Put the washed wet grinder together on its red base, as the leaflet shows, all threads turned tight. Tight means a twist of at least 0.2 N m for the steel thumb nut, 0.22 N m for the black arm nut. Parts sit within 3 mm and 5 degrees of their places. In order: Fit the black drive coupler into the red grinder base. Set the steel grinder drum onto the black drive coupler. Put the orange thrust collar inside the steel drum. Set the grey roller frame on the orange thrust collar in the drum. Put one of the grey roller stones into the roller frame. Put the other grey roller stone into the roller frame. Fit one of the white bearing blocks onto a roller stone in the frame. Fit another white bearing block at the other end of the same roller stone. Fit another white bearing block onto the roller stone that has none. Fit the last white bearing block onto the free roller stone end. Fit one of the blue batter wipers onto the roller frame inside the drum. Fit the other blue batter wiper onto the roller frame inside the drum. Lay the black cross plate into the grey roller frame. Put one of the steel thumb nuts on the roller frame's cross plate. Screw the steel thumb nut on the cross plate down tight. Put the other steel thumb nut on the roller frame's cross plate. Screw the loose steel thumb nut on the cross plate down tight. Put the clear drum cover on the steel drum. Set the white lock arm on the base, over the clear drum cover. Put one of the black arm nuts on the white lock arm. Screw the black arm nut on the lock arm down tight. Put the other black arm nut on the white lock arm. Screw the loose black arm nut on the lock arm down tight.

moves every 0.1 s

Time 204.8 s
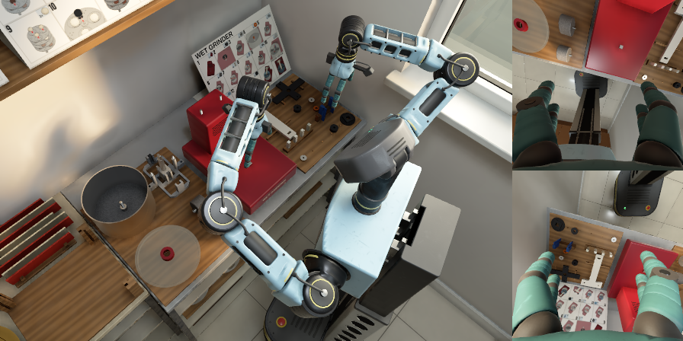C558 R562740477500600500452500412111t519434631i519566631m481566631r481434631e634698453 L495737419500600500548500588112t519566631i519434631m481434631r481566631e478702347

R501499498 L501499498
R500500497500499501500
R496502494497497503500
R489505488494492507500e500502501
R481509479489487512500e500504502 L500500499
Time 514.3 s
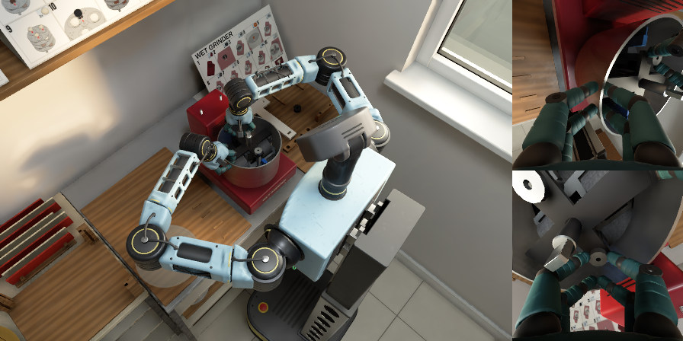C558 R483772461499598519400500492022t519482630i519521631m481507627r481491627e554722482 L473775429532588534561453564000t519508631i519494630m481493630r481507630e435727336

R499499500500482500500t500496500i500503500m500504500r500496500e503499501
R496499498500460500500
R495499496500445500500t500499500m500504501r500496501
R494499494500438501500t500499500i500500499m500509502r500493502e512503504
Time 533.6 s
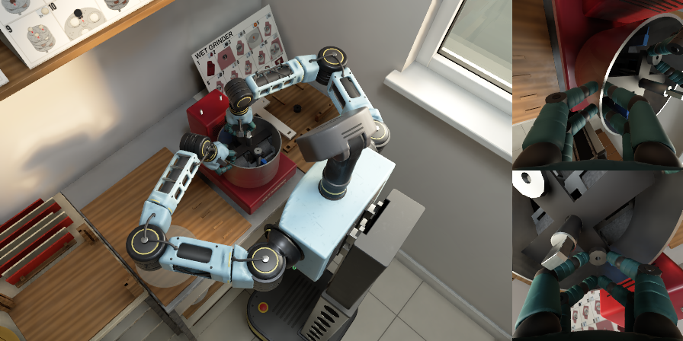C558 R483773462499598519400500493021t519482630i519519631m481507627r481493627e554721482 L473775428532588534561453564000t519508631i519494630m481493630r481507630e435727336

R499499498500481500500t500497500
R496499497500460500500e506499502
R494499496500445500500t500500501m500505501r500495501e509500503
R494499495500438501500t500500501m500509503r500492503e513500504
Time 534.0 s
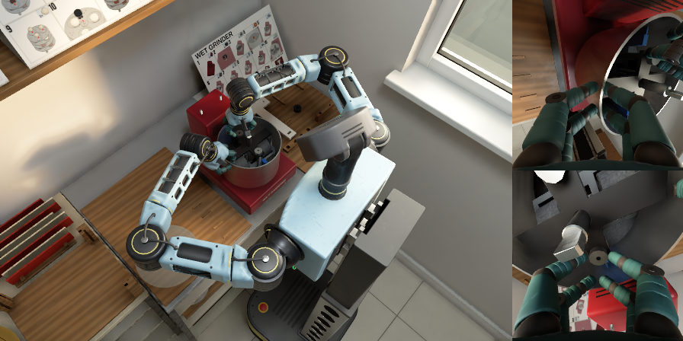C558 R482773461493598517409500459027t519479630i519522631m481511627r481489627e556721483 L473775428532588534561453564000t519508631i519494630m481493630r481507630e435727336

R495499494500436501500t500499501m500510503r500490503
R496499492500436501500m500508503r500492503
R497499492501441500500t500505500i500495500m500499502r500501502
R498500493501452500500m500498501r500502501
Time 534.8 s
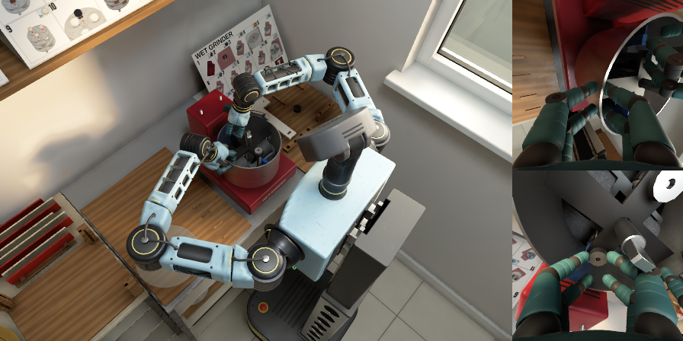C558 R480773458482598504477500403019t519483631i519519631m481512629r481488629e561724484 L473775428532589534561453564000t519507631i519494630m481493630r481507630e435727336

R504499505500555500500i500472486m500478488r500522488
R505499506500563500500t500517493m500485492r500515492
R506499505501565500500t500516494i500474488m500487493r500513493
R507499504501565500500t500515494i500475489m500488494r500512494
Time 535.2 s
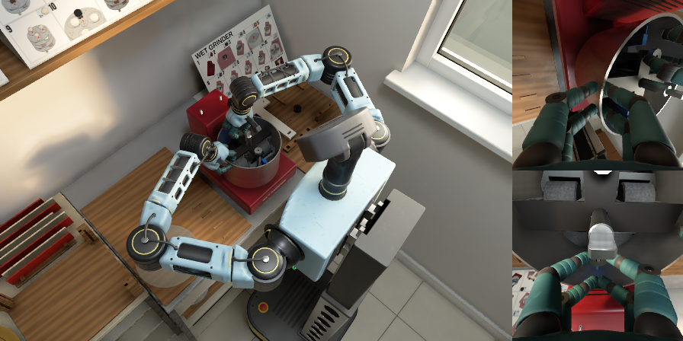C558 R481773460489598514422500438017t519485630i519518631m481506627r481495627e557722483 L473775428532588534561453564000t519508631i519494630m481493630r481507630e435727336

R507498503501559500500t500507497i500487495m500494497r500506497e488497496
R507498502501549501500t500499500i500499500m500499500r500501500e490495496
R505499502501530500500t500498500i500502500m500502500r500498500
R502499500500507500500t500496500i500504500m500504500r500496500
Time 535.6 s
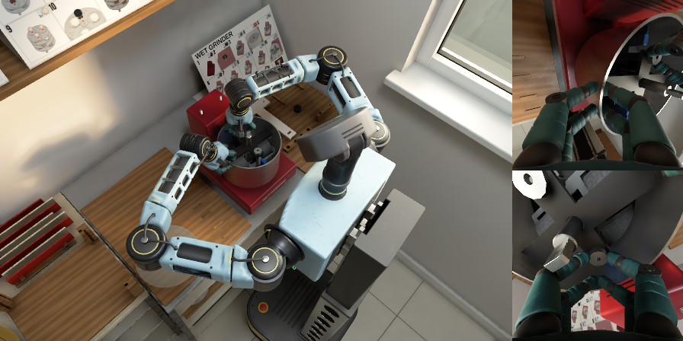C558 R483773461499598519400500492021t519482630i519520631m481507627r481493627e554721482 L473775428532588534561453564000t519508631i519494630m481493630r481507630e435727336

R499499499500482500500t500496500i500504500m500504500r500496500
R496499498500460500500i500502499
R494499496500445500500t500499500
R494499495500438500500i500499500m500507502r500493502e511504504
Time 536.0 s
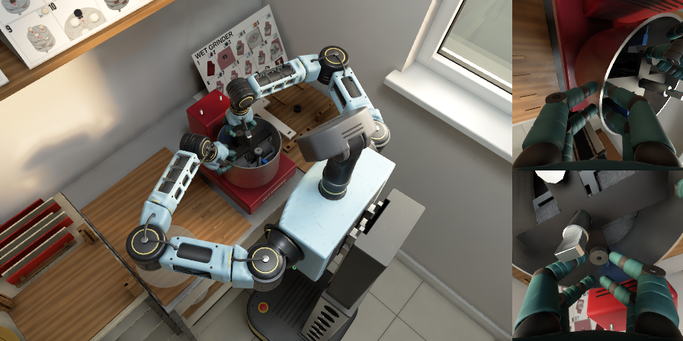C558 R482773461493598517409500459028t519479630i519523631m481511627r481490627e556722483 L473775428532588534561453564000t519507631i519494630m481493630r481507630e435727336

R494500494500436501500t500499500m500509502r500491502e512504504
R496500492500436501500t500499501m500509503r500491503e510504503
R497500492500442501500t500503501i500495500m500500502r500500502e510504503
R499499493500452500500m500499502r500501502
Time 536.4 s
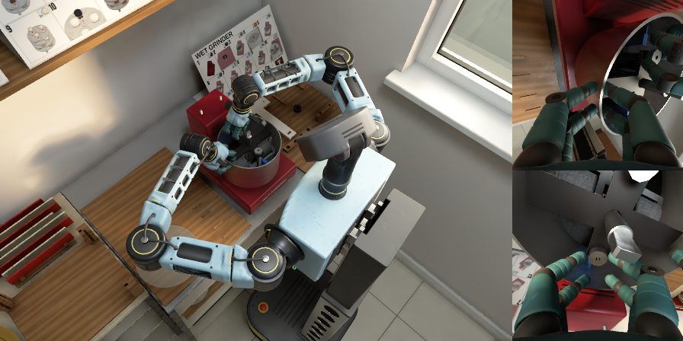C558 R480773459483598507461500408027t519479631i519522631m481519630r481481630e560723484 L473775428532588534561453564000t519507631i519494630m481493630r481507630e435727336

R499499495500471500500t500505500i500495500m500497501r500503501
R500499498500494500500t500505500i500495500m500497500r500503500
R501499501500519500500t500505498i500493498m500494498r500506498
R503499504500540500500t499512495i500482493m500483493r500517493
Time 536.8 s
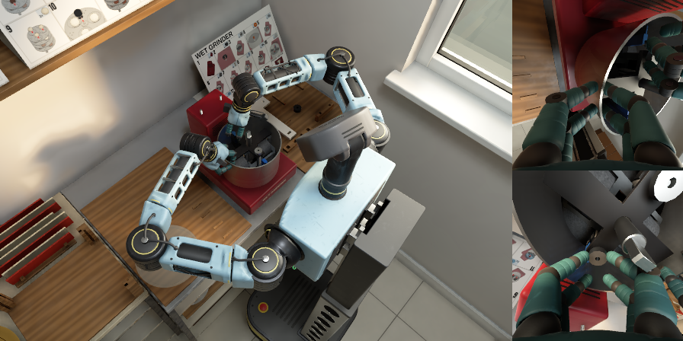C558 R479773458482598504477500403020t519482632i519519632m481515631r481486631e561723484 L473775428532589534561453564000t519507631i519494630m481493630r481507630e435727336

R504499505501555500500t499517492i500473487m500476488r500524488
R506499505501562500500t500515493i500476488m500483491r500517491e488493496
R507499505501564500500t500515494i500476489m500488494r500512494
R508499504500565500500t500514495i500477490m500489495r500511495
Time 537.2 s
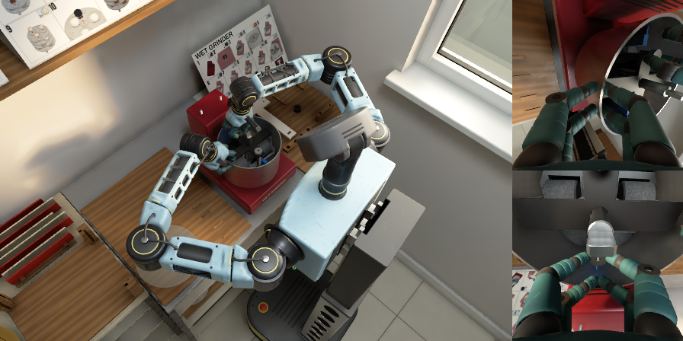C558 R481773460488598515421500438018t518484630i519518631m481506627r481495627e558722483 L473775428532588534561453564000t519508631i519494630m481493630r481507630e435727336

R508499503500559500500t500507498i500488496m500494498r500506498
R507499501500548500500t499500500i500499500m500500499r500500499
R505498500501533500500t500498500i500502500m500502500r500498500
Rt500496500i500504500m500504500r500496500 Li499526484m499525485r499469477
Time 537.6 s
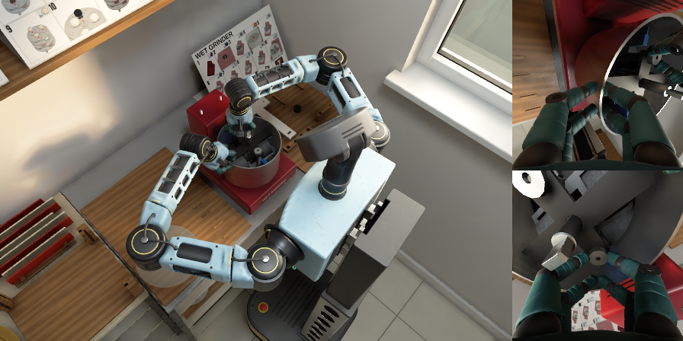C558 R483773462499598519400500494021t518482631i519520632m481507628r481493628e554722482 L473775428532588534561453564000t519508631i519494630m481493630r481507630e435727336

R502499499500507500500t500495500i500505499m500509501r500490501
Rt500496500m500511502r500488502
Ri500501499m500511502r500489502
Ri500499500m500508502r500493502
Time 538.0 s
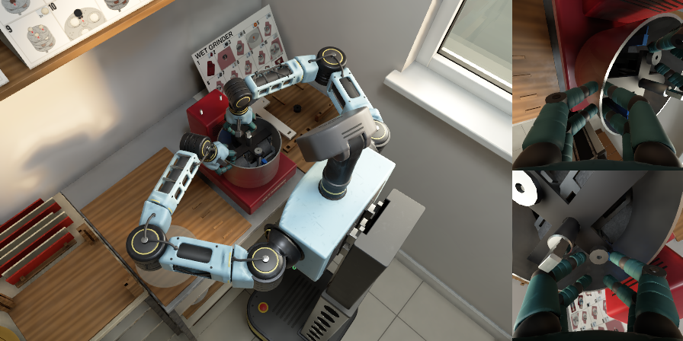C558 R484773462500598519400500500030t518477631i519524631m481516629r481484629e554722482 L473775428532588534561453564000t519507631i519494630m481493630r481507630e435727336

R501499499500499500500r500496501
R500499499500493500500m500503501r500497501 L501498498
R499499498500483500500e501497500
R497500497500466500500
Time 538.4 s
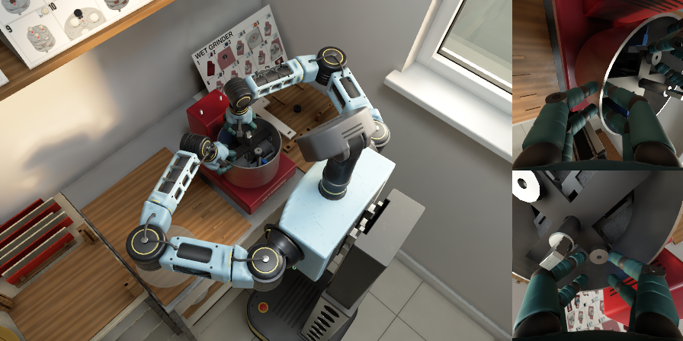C558 R483773462499598518400500493029t518477631i519523631m481522631r481478631e554722482 L473775428532588534561453564000t519507631i519494630m481493630r481507630e435727336

R495500496500451500500
R494499495500441501500
R494499495500437501500e512503504
R495499493501436501500e513501504
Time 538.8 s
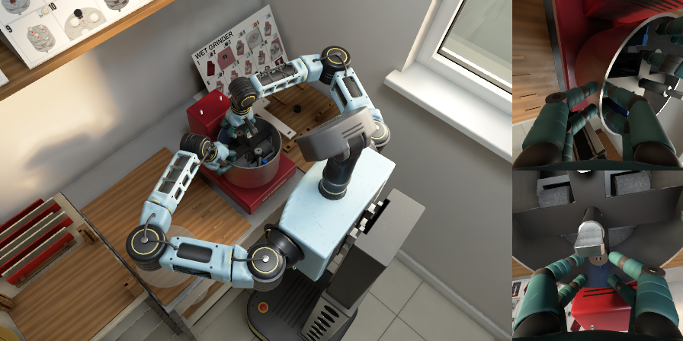C558 R481773460488598514423500436029t518477631i519523631m481522631r481478631e558722483 L473775428532588534561453564000t519507631i519494630m481493630r481507630e435726336

R496499492501437500500t500504500i500496500m500496500r500504500 L501498497
R497499492500446500500
R499499494500460500500t501504500i500496500m500496500r500504500
R500499497500483501500t501504500i500501500m500496500r500504500
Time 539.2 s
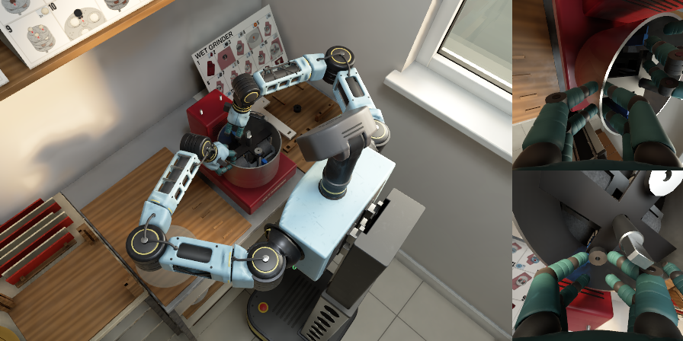C558 R480773458482598505474500404024t518480631i519521631m481519631r481480631e561723484 L474775428532588534561453564000t519507631i519494630m481493630r481507630e435726335

R501499499500506501500t500499500i500501500m500496500r500504500
R502499502500530500500t500503499i500493498m500495498r500505498
R504499504500549500500t500508497i500484495m500488495r500512495
R505499505500559500500t500514495i500477491m500482492r500518492e488494496
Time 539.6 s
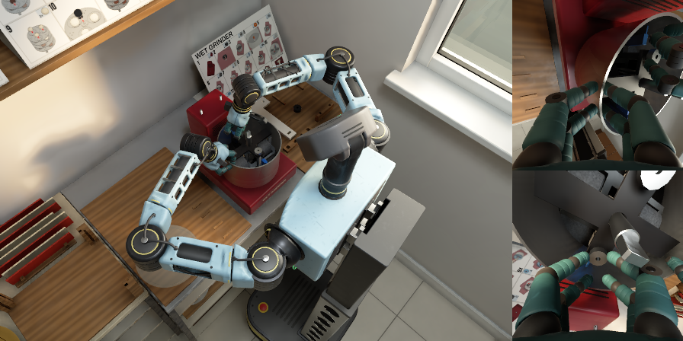C558 R480773459483598508457500410020t519483630i519519631m481513629r481487629e560723484 L474775428532588534561453564000t519507631i519494630m481493630r481507630e435726335

R506499505500564500500t500514494i500475489m500482491r500518491e488493496
R507499504500564500500t500516493i500473487m500485492r500515492
R508499503500563500500t500512495i500478490m500489494r500511494
R508499502501554500500t500504499i500492498m500497499r500504499
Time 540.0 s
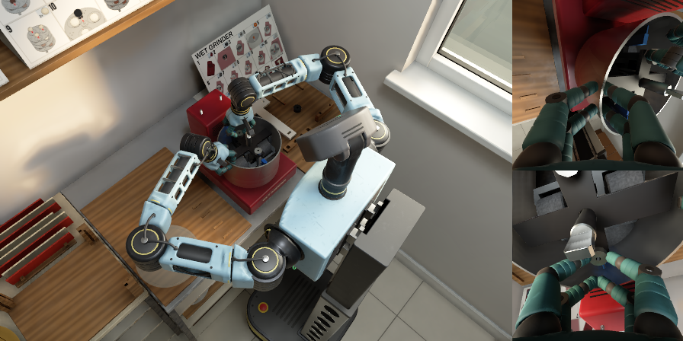C558 R482773461493598517407500463018t519484629i519519631m481505626r481494626e556721483 L474775428532588534561453564000t519507631i519494630m481493630r481507630e435727335

R506499500501540500500t500498500i500501500m500502500r500498500
R503499500500517500500t500496500i500503500m500504500r500496500
R500499499500495500500t500496500i500504500m500504500r500496500
R497499498500470500500e506499502
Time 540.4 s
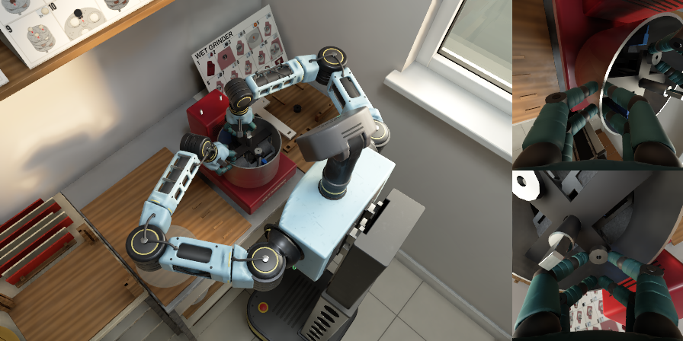C558 R483773462498598519400500493025t519481630i519522631m481509627r481491627e554722482 L474775428532588534561453564000t519507631i519494630m481493630r481507630e435727335

R495499496500451500500i500501500m500505501r500495501
R494499495500440500500t500499501i500499500m500508503r500492503
R494499493500436500500t500499501i500499500m500509503r500491503
R495499492500436500500t500499501e512503504
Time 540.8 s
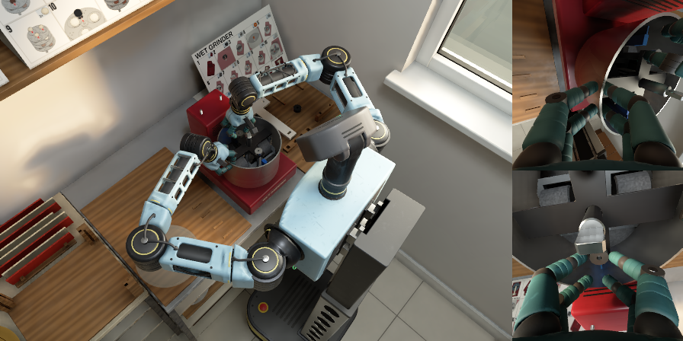C558 R481773461488598514424500435027t519479630i519523631m481516629r481484629e558722483 L474775428532588534561453564000t519507631i519494630m481493630r481507630e435727335

R496499492500438501500t500504501i500495500m500500502r500501502e510503503
R497499492501447501500r500502501e507502502
R499499493501460501500t500505500i500495500r500503501
R500499496501482500500t500501499i500498499m500501500r500500501
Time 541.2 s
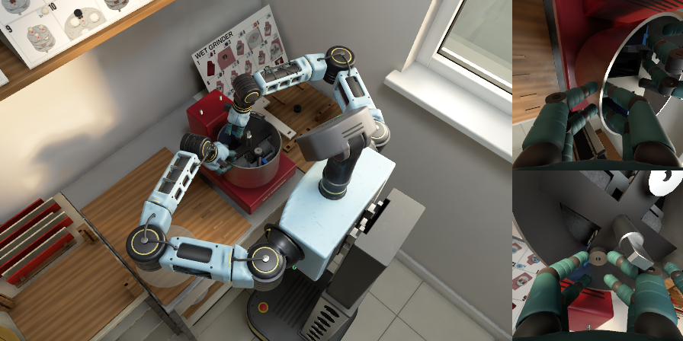C558 R480773458481598504478500402022t519482632i519520631m481517631r481484631e561723484 L474775428532588534561453564000t519507631i519494630m481493630r481507630e435727335

R501500499500505500500t500509496i500487495m500489496r500511496
R502500503500530500500t500516493i500476489m500478490r500522489
R503499504500549500500t500520491i500470485m500473486r500527485
R504498505500560500500m500481489r500518489e490493497
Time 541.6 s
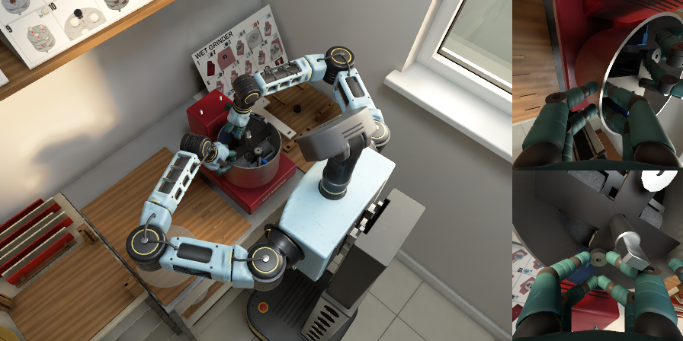C558 R480773459483598508457500410017t519485630i519518630m481506627r481495626e560723484 L474775428532589534561453564000t519507631i519494630m481493630r481507630e435727335

R505498505500564500500t500518493i500470486m500484491r500516491
R507498505500565500500t500517493i500472487m500485492r500515492
R508498504501563500500t500512495i500479491m500489494r500511494
R507499503501554500500t500504498i500492497m500496498r500504498
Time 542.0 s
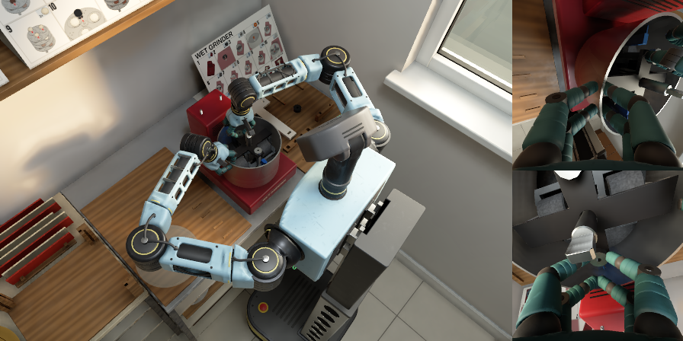C558 R482773461491598516411500455017t519485630i519518631m481506627r481495627e556721483 L474775428532588534561453564000t519507631i519494630m481494630r481507630e435726335

R505499501501541500500t500499500i500501500m500501500r500499500
R503499501500518500500t500497500i500503500m500503500r500497500
R500499500500496500500t500496500i500504500m500504500r500496500
R497499499500470500500e506499502
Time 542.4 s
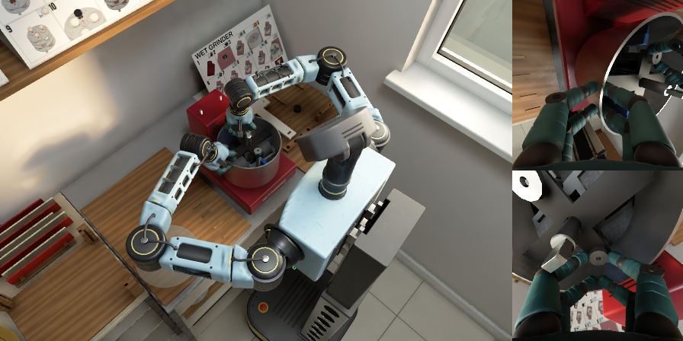C558 R483773462499598519400500492024t519481630i519522631m481509627r481492627e554722482 L474775428532588534561453564000t519507631i519494630m481494630r481507630e435726335

R495499497500452500500
R494499495501441501500t500501500
R494499494500437501500t500499500i500499499m500507502r500492502
R495499492500436500500t500498501i500499500m500509503r500490503e510502503
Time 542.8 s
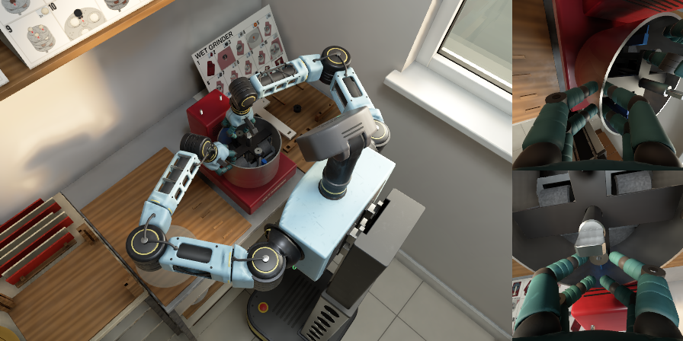C558 R481773461488598514423500436026t519480630i519523631m481512627r481489627e558722483 L474775428532588534561453564000t519507631i519494630m481494630r481507630e435726335

R496499492500437500500t499502501i500496500m500503504r500497504
R497499492501446500500m500500503r500499503
R499499493500460501500t500504500i500496500m500498501r500502501
R500499496500483500500t500504500i500496500
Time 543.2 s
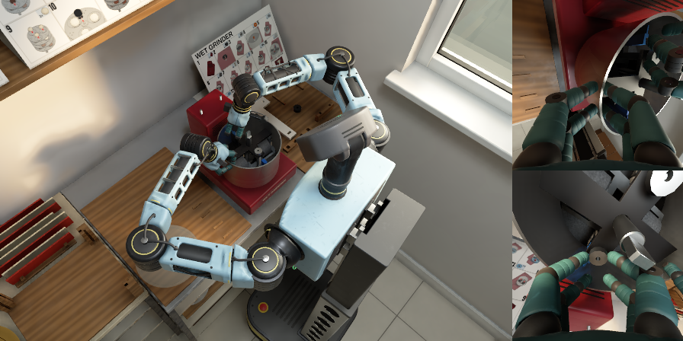C558 R480773458482598504478500402022t518482631i519520631m481516631r481484631e561723484 L474775428532588534561453564000t519507631i519494630m481494630r481507630e435727335

R501499499500505500500t500503499i500494498m500494498r500506498
R502499502500530500500t500511496i500482494m500483493r500517493
R503499504500549500500t500518492i500472487m500474486r500526487e493495498
R505499505500560500500i500473487e488493496
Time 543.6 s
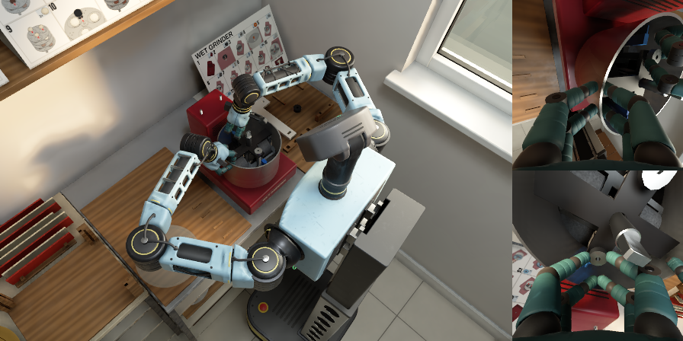C558 R480773459483598508457500410018t519484630i519518631m481506627r481494627e560723484 L474775428532589534561453564000t519507631i519494630m481494630r481507630e435727335

R506499505501564500500i500474488m500484491r500516491e488492496
R507499504501564500500t500515494i500476489m500486493r500514493
R508499503501563500500t500511496i500482493m500489495r500510495
R507499502500554500500t500504499i500494498m500496498r500504498 Lt500480489r500468476
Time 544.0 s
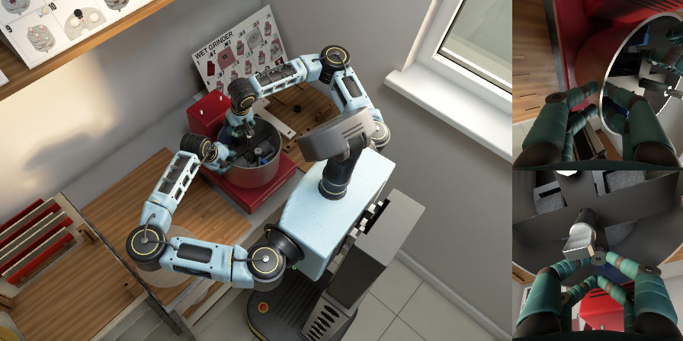C558 R482773461493598518407500464018t519484630i519518631m481506628r481494628e556721483 L474775428532588534561453564000t519507631i519494630m481494630r481507630e435727335

R506499500500540500500t500499500i500501500m500501500r500499500
R503499500500517500500t500497500i500503500m500503500r500497500
R501499498500494500500t500495500i500504500m500505500r500495500
R497499498500470500500t500494501i500505500m500511502r500489502
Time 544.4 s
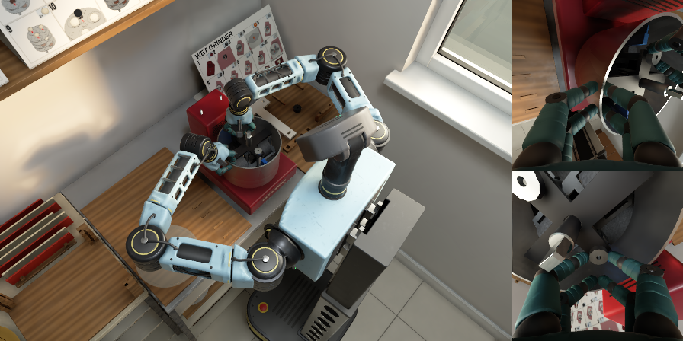C558 R483773462499598519400500493025t519481630i519522631m481509628r481491628e554721482 L474775428532588534561453564000t519507631i519494630m481494630r481507630e435727335

R495499496500451500500t500497501m500512503r500488503e509499503
R494499495500440501500i500499500m500510502r500490502
R494499494500437501500i500498500r500493502
R495499492500436501500m500504501r500496501
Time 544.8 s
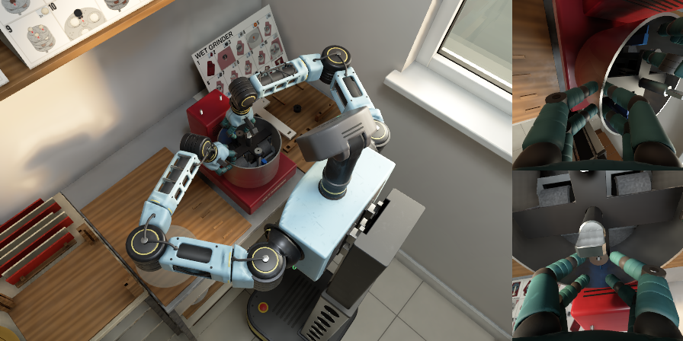C558 R481773460488598514424500435029t519478631i519524631m481520630r481480630e558722483 L474775428532588534561453564000t519507631i519494630m481494630r481507630e435727335

R496499492501438500500t500505500i500495500m500497501r500503501
R497499492501446500500i500495500
R499499494500460500500t500505500i500495500m500495500r500505500e504501501
R500499496500483500500t500501500i500499500m500499500r500501500
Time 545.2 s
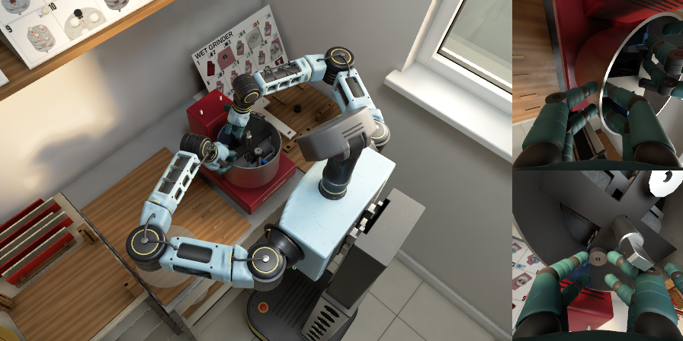C558 R480773458482598504478500402022t519482631i519520631m481518631r481482631e561724484 L474775428532589534561453564000t519507631i519494630m481494630r481507630e435727335

R501499500500505501500t500509497i500488496m500488496r500512496
R502500502500530500500t500516493i500476489m500478489r500522489
R503500505500548500500t500519491i500471485m500474486r500526486
R504499505500560500500t500516493i500474488m500485492r500516492
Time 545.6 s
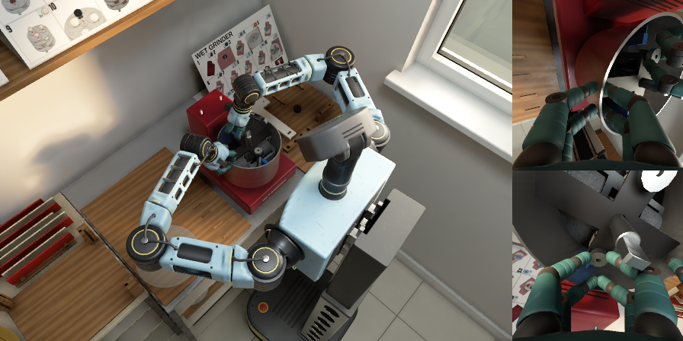C558 R480773459483598508457500410017t519485630i519518631m481505626r481494626e560723484 L474775428532589534561453564000t519507631i519494630m481494630r481507630e435727335

R505498505501564500500m500487494e487494496
R507498505501565500500t500515494r500513494e485495495
R507498504501563500500t500511496i500480493m500491496r500509496e486494495
R507498503500554500500t500504499i500493498m500497498r500503498
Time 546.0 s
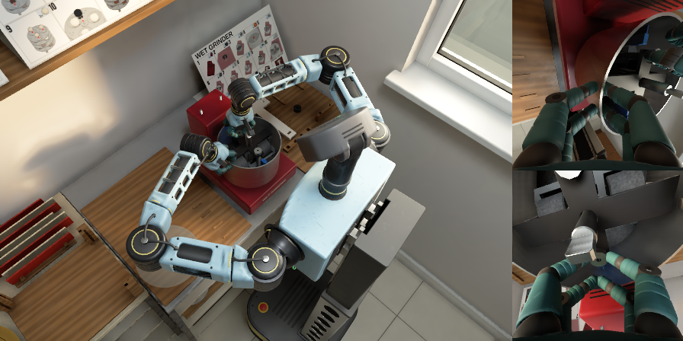C558 R482773461493598517407500463017t519485630i519518631m481506627r481494627e556721483 L474775428532588534561453564000t519507631i519494630m481494630r481507630e435727335

R506498501500542500500t500499500i500501500m500501500r500499500
R504499501500526500500t500497500i500503500m500503500r500497500
R502499500t500496500i500504500m500504500r500496500
hold
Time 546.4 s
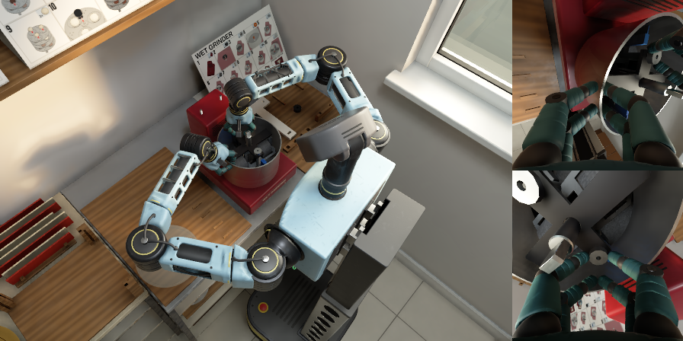C558 R484773462500598518400500500024t519481630i519522631m481509627r481492627e554721482 L474775428532588534561453564000t519507631i519494630m481494630r481507630e435727335

hold
Rt500499500i500500499m500506501r500493501
Rt500498500i500499499m500509502r500491502
Ri500499500m500510503r500491503
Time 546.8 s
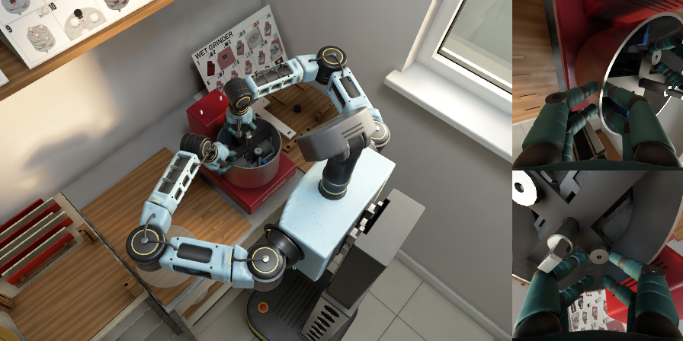C558 R484773462500598519400500501028t519479631i519523631m481514628r481485628e554721482 L474775428532588534561453564000t519507631i519494630m481494630r481507630e435727335

Rr500493502
R501499498r500496502
Rm500502501
hold
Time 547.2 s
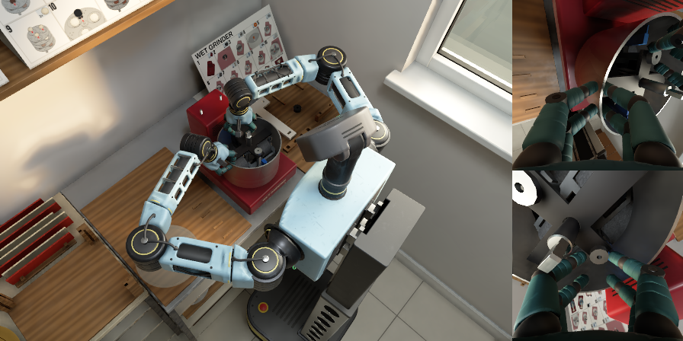C558 R484773462500598519400500501028t519478631i519523631m481521630r481479631e554721482 L474775428532588534561453564000t519507631i519494630m481494630r481507630e435727335

hold
R500499498501493500500
R498499497501483500500
R496499497500466500500
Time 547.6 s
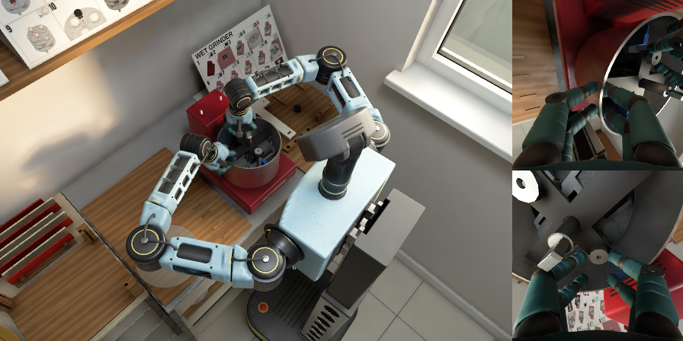C558 R483773461499598519400500493028t519478631i519523631m481521631r481479631e554721482 L474775428532588534561453564000t519507631i519494630m481494630r481507630e435727335

R495500496500451500500r500499500e508502503
R494500495500440500500m500501500e512500504
R494499494500437500500
R495499492500436500500
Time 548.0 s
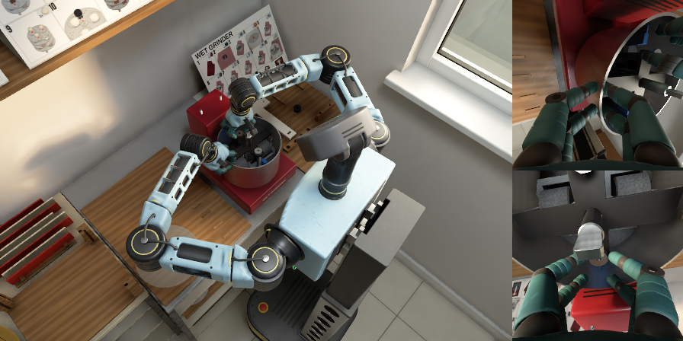C558 R481773460488598514423500436028t519478631i519523631m481522631r481478631e557721483 L474775428532588534561453564000t519507631i519494630m481494630r481507630e435727335

R496499492500437501500t500504500i500495500m500496500r500505500
R497499492500446501500 Li499527483m499524486
R499499494500460501500i500495500m500496500r500505500
R500499496500483500500t500499500i500495500m500496500r500505500
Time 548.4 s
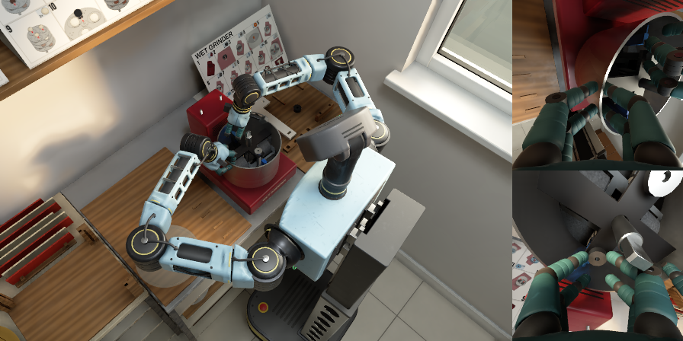C558 R480773458482598505473500404022t519481631i519519631m481519631r481482631e561724484 L474775428532589534561453564000t519507631i519494630m481493630r481507630e435727335

R501499499500505500500t499500500i500498500m500499500r500501500
R502499502500530500500t500508497i500487495m500489496r500511495e494495498
R503499505500549500500t500517494i500477489m500478490r500522489
R505499506500560500500t500521491i500470483m500472485r500528484
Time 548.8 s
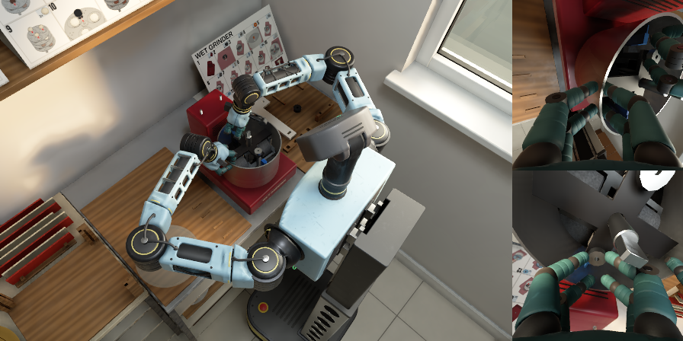C558 R480773459483598508457500410018t519482630i519517631m481508628r481493627e560723484 L474775428532589534561453564000t519507631i519494630m481493630r481507630e435726335

R506499505500564500500m500481489r500519489
R508499504501564500500t500520491i500469483m500482490r500518490e485496495
R508499503501563500500t500515494i500476489m500487493r500513493e486494495
R508499501501554500500t500505499i500491497m500495498r500504498
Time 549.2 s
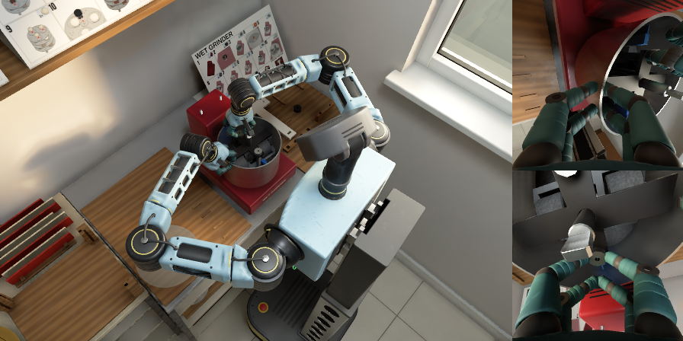C558 R482773461493598518407500464017t519483630i519517631m481506627r481495626e556721483 L474775428532588534561453564000t519507631i519494630m481493630r481507630e435726335

R506499500500540500500t500499500i500501500m500501500r500499500
R503499499500517500500t500497500i500503500m500503500r500497500
R500499499500494500500t500496500i500503500m500504500r500496500
R497499498500470500500r500497500
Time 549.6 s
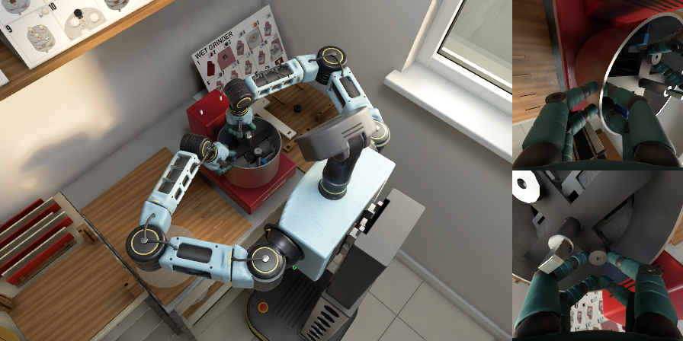C558 R483773461499598519400500493024t519480630i519521631m481509627r481492627e554721482 L474775428532588534561453564000t519507631i519494630m481493630r481507630e435726335

R495499497500451500500t501500500i500501499
R494499495500440500500t500501500e512501504
R494499494500437500500i500501500m500506502r500493502
R495499492500436500500i500501500
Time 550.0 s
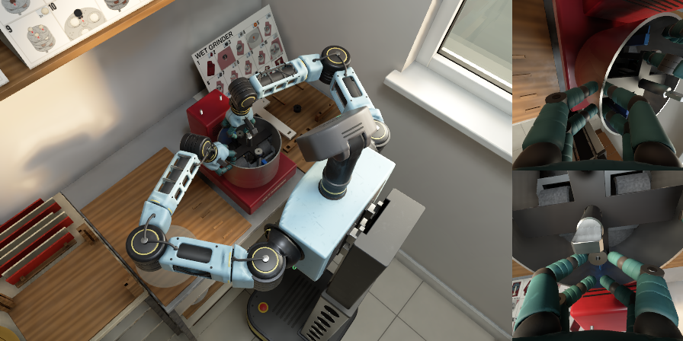C558 R481773460488598514423500436025t519480630i519522631m481512628r481489627e558722483 L474775428532588534561453564000t519507631i519494630m481493630r481507630e435727335

R496499492500438501500t500503501i500496500m500503503r500496504
R498500492500446501500
R499499494500460501500t500503501i500496500m500499502
R500499496501483500500t499500500i500499500m500502501r500498501
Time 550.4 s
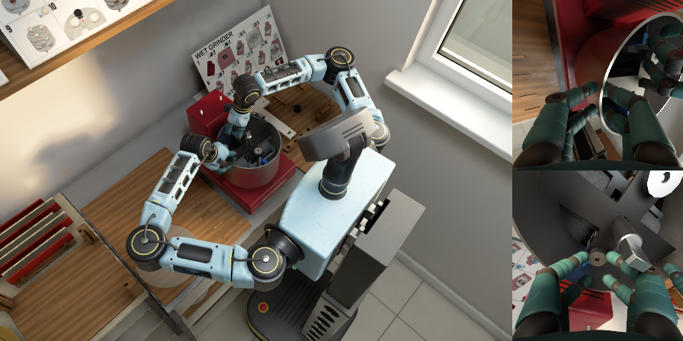C558 R480773458481598504478500402021t519481631i519519631m481515630r481485631e561724484 L474775428532589534561453564000t519507631i519494630m481493630r481507630e435727335

R500499499500505500500t500507497i500489496m500491496r500510496e497497499
R502500502500530500500t500515494i500477490m500480490r500521490e494495498
R503499505500548500500t500519491i500472486m500474486r500526485
R505499506500560500500t500518492m500482490r500518490
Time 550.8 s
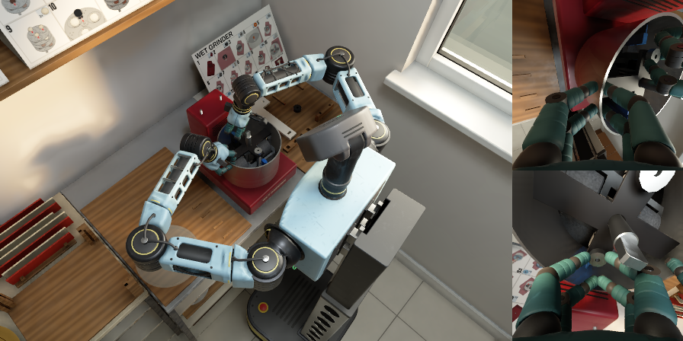C558 R480773459483598508457500410017t519484630i519517630m481506627r481495627e560723484 L474775428532589534561453564000t519507631i519494630m481493630r481507630e435726335

R506499505500564500500i500473487
R507499505501565500500t500516494m500484492e485496495
R507498503501563500500t500512495i500479491m500488494r500512494e486494495
R507498502501555500500t500504499i500493498m500496498r500504498e487494495
